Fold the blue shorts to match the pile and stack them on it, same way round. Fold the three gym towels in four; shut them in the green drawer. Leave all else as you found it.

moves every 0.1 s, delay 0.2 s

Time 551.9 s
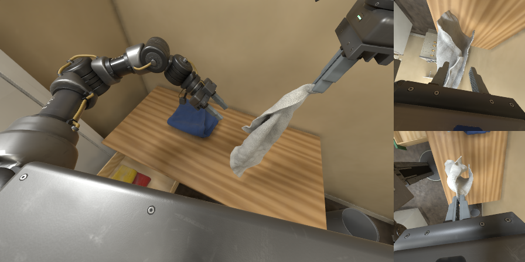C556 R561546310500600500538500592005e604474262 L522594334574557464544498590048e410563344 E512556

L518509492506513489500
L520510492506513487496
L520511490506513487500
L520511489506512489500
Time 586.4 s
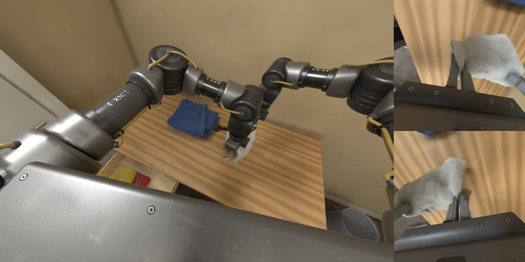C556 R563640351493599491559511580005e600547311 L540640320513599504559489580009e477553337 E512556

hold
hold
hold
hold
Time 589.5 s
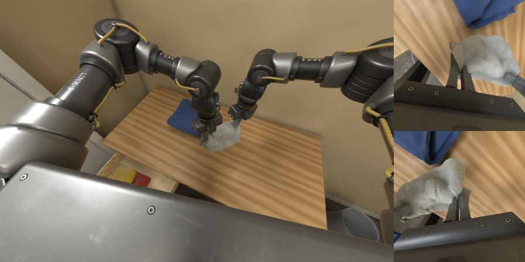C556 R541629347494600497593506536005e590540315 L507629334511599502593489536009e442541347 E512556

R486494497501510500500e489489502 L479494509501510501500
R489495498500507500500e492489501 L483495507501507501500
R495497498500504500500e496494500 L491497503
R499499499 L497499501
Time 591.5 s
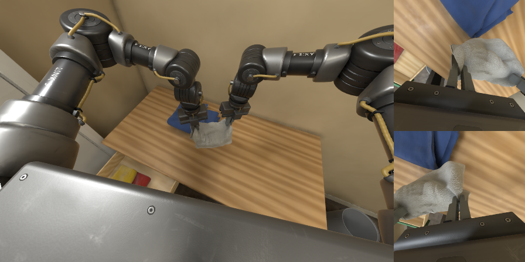C556 R534626346495600500598505517005e586536316 L495626339510599501598490518009e431538347 E512556

B499500501
B497500508
B494500517
B491500528
R497499499 B488500537
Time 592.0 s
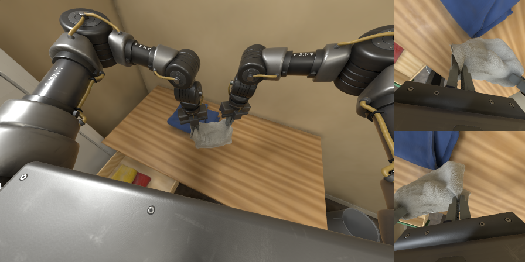C556 R533626346495600499598505517005e585536315 L495626339510599501598490518009e431538347 E512556

L497499499 B484499547
B481499554
R499499499 B479499561
B478499566
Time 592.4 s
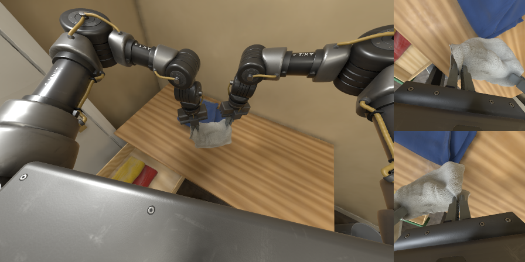C556 R533626346495600499598505517005e583536316 L495626339510599501598490518009e428537344 E512556

B476498572
B473498577
R498499499500499499500 L498499499 B473498578
B473498579
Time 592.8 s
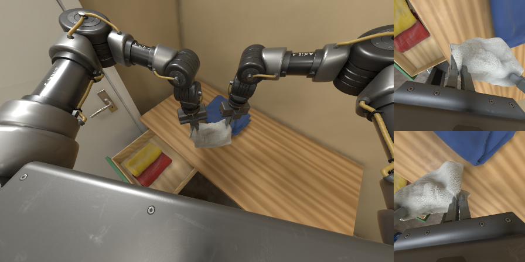C556 R533626346495600499598505517005e585536316 L495626339510599501598490518009e431537347 E512556

B472498581
B472498581
B473498579
B474498576
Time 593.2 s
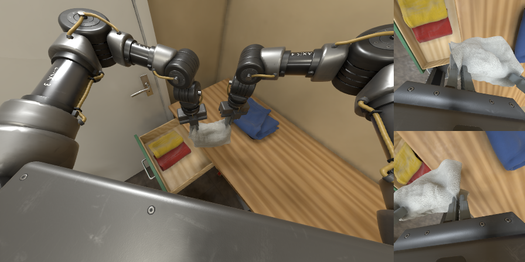C556 R533626346496600499598504517005e585536316 L495626339510599501598490518009e431537347 E512556

B475498572
L501500499 B477498566
B479498560
R502500500 B482499551
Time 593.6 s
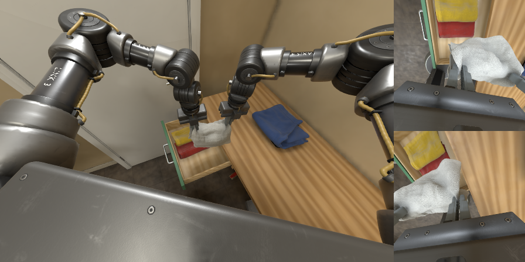C556 R533626346496600499598504517005e582536317 L495626339510599501598489518009e428537344 E512556

R503500500 B484499544
B488499535
L502500501 B491499527
B494499518
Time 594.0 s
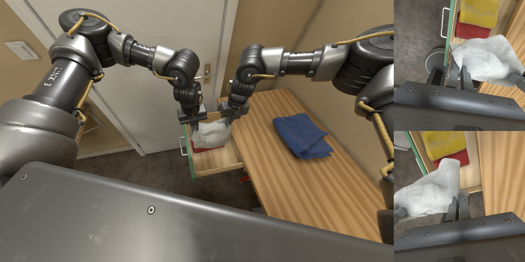C556 R533626346496600499598504517005e585536316 L495626339510599502598489518006e431538347 E512556

R502500500 L502500501
L502500500500500500490
hold
hold
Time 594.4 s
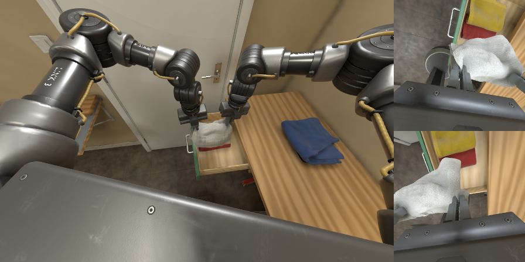C556 R534626346496600499598504517005e586536316 L495626339511599502598489518006e432538347 E512556

hold
hold
hold
hold
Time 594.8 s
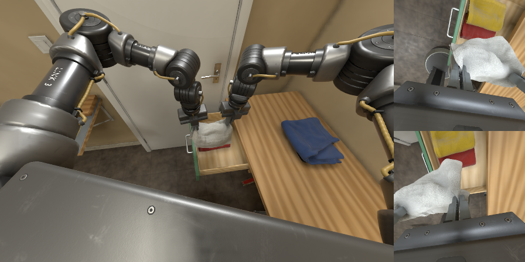C556 R534626346495600499598505517005e585536316 L495626339510599502598489518005e431538347 E512556

hold
B500500500
hold
hold
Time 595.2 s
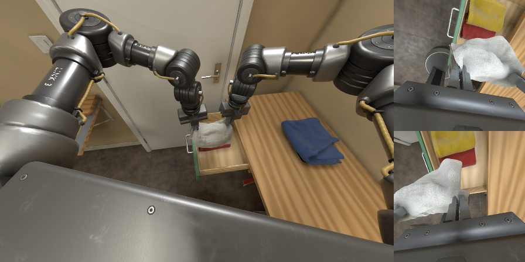C556 R534626346495600499598505517005e585536316 L495626339510599502598489518005e431538347 E512556

hold
hold
hold
hold
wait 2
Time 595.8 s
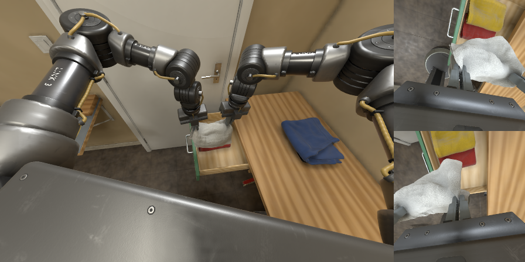C556 R534626346495600499598505517005e585536316 L495626339510599502598489518005e431538347 E512556

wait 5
R502504503501500499500 L502504503501500500500
R505508506503500499500 L505508507503500501500
R508512510505501499500 L508512511504500501500
R511514513506501498500 L510513514506501501500
R512517515508501497500 L511517516507501502500
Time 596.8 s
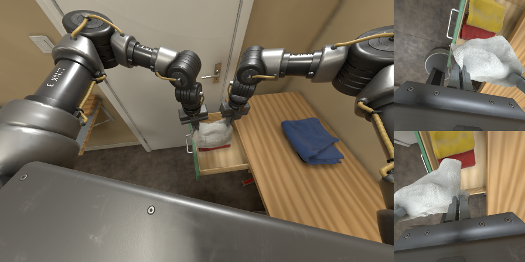C556 R535628347496600501598503517005e585537316 L496628340510599503598490517005e433539347 E512556

R512518516509501497500 L511519518508501503500
R513519517509502497500 L512519519509501502500
R514520518509502497500 L513520520509501502500
R515521518510502496500 L514520520509501502500
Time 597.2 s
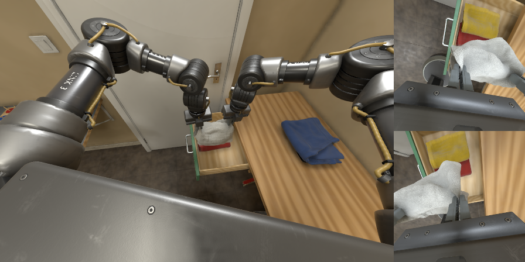C556 R539634353500599511599499515005e587541316 L500634347507599512598491515005e440543347 E512556

R514521518510502496500 L513521520509501502500
R513521517509502496500e498513501 L512521519509501502500
R510521517509502497500e498514501 L510521518509501502500
R507522516511501498500e501517500 L507522516510500502500
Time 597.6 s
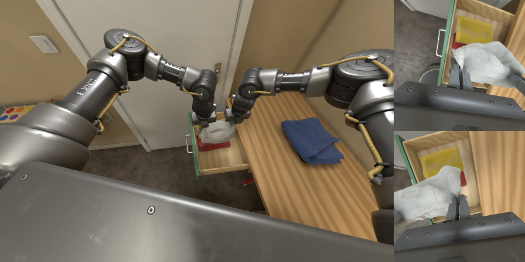C556 R545643360505597524599492512005e587547316 L506643355505597524599492512005e449548347 E512556

R504523514511500500500e503521498 L503523515511500502500
R502524513512500501500e503522498 L500525514511500502500
R500524513512500501500e506528496 L499523514511500502500
R498525512511500502500e507534494 L498525512511500502500
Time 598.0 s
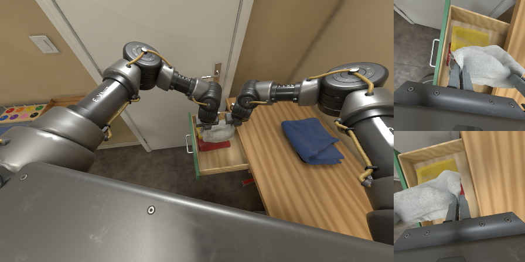C556 R548653367507593537599489509005e588554316 L509653362502593536599494511005e457556345 E512556

R498523512511500502500 L498523511512500501500
R499523509511500501500 L498524509511500501500
R499521507511500501500 L498521507510500501500
R499519506510500501500 L499519505509500501500
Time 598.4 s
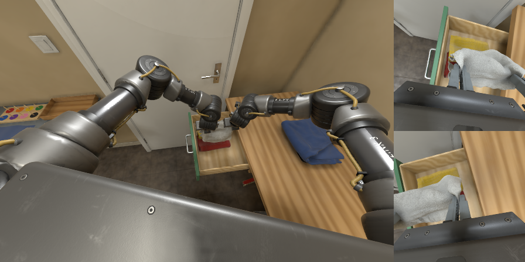C556 R548662372505586551599490507005e590566314 L509662367500586551599494510005e462564343 E512556

R500518504508500501500 L499518503508500501500e505525492
R499515502507500501500 L500515502507500501500e502523493
R499513501506500501500 L499513501506500501500
R499510501505500500500e502516494 L500510501505501501500
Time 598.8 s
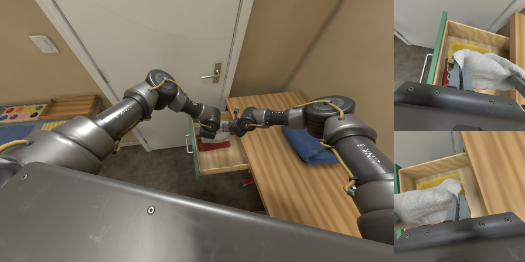C556 R547671375504578563599491506005e590576312 L508672370499578562599494509005e465576339 E512556

R500508500503500500500e504515494 L500508500503501501500e500512496
R501505500502500500500 L500505500
hold
hold
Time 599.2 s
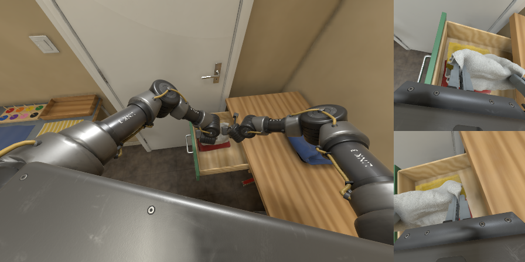C556 R547675376504574567599491505005e591580310 L508675370498574567600495508005e466579337 E512556

hold
hold
hold
hold
